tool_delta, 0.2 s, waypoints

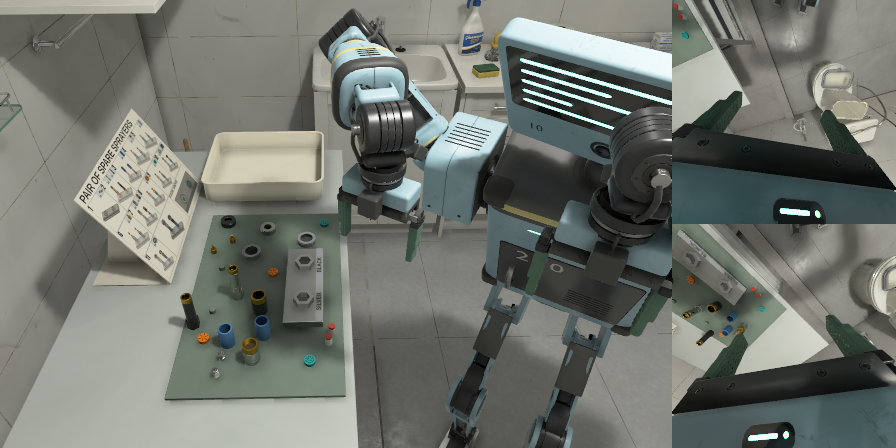R 67 552 620, 0 100 0, 85 0 -52, 110. L 296 462 404, 0 100 0, 85 0 -52, 110. Base. Camera 912, 0 64 77, 100 0 0

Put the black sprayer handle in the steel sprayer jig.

R478486507500500500500 L501500500500500500500 B500500500
